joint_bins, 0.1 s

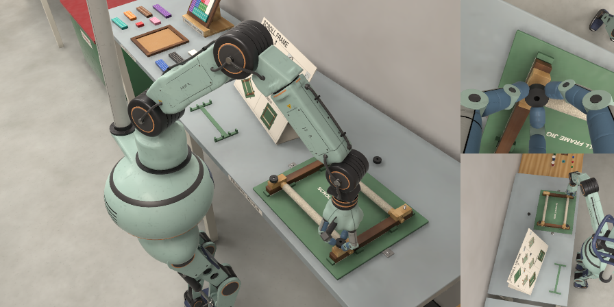R joints 63 43 94 7 41 -151, 238 -491 76, 0 0 -100, 12 99 0, 21, tips 0 -19 146, 16 9 146, -16 10 146. Torso joints 314. Base. Camera -298 -1018 1047, 33 67 -66, 86 -51 -10

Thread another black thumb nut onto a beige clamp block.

128 129 128 128 127 128 12 128 128 128 128 128 128 128 128 128 128 128 128 128
